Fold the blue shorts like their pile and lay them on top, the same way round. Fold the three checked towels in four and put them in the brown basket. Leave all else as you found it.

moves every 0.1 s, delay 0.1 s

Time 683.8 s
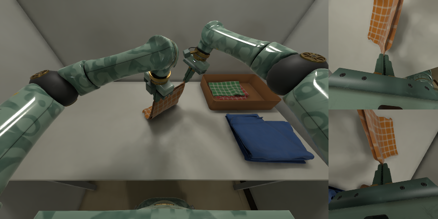C548 R528582376467594504438475574003e575535308 L490582339486597522567525430002e431545306 E500549

R505460503504509503500 L498460519504508504500e506477501
R511460502504511503500 L502460519504510503500e507476500
R516460502504513503500 L504460519504511502500e507474499
R518461501504512503500 L505460517504511502500
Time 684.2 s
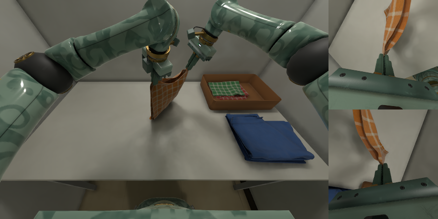C548 R530565377465592514450469581003e580526306 L489565348485595529556532424002e432535306 E500549

R517463500503511502500 L505463515504510502500
R516465501503510501500e511480492 L506466514504510502500
R515468500502509500500e509480491 L506469513503511501500e507484497
R514470497502507500500 L507471510503511500500e509487498
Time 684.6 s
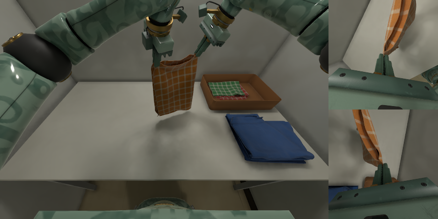C548 R537549378465590525465463586003e587518302 L492550354487593535543537418002e437526306 E500549

R513472495502506499500 L508472509503510499500e509491498
R514473494502506499500 L508475508502510499500
R513476494502506499500 L508477508502509500500
R512477493501505499500 L509479507502508500500
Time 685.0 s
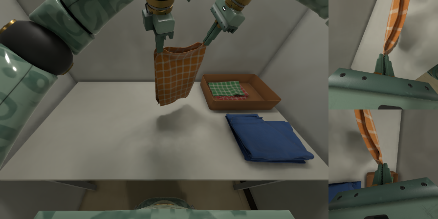C548 R543538376468590530473461588003e590511298 L495539359494592539531539413002e441521305 E500549

R512478493501505499500 L509479506502508500500
R511479493502505499500 L508481505501508499500
R507487495501503499500 L505488503
hold
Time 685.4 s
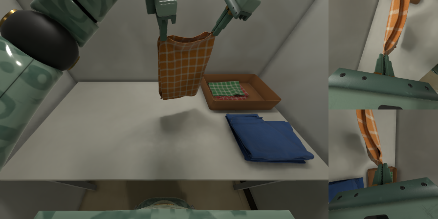C548 R548529373472590535479459589003e593507295 L498531361499591541521540411002e447518304 E500549

L500500500501500500500
hold
hold
hold
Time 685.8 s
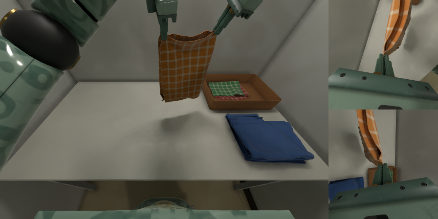C548 R548529373472590534479460589003e594506294 L498531362499591541521541411002e448518304 E500549

hold
hold
hold
hold
